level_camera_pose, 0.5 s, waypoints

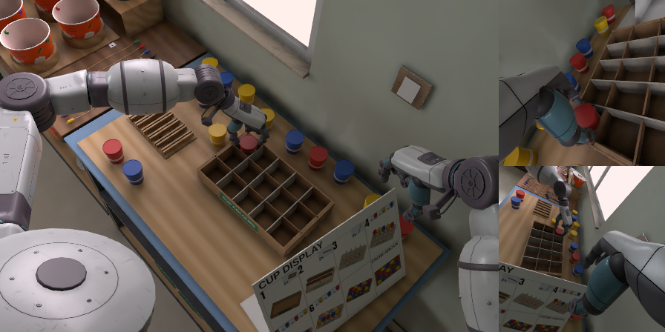R 324 780 440, 0 100 0, -37 0 93, 48, tips 22 11 153, 22 104 155, 8 55 93. L 24 1086 798, 0 100 0, -100 0 0, 34, tips 21 -21 153, 22 -95 155, 9 -55 81. Camera 1169, 2 84 54, 100 -2 0
R581695360500600500463500593048t500500500i500500500m500500500 L506772450500600500400500500034t500500500i500500500m500500500

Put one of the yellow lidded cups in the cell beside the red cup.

L506762465501600506401500512048t500510500i500491500m500501511
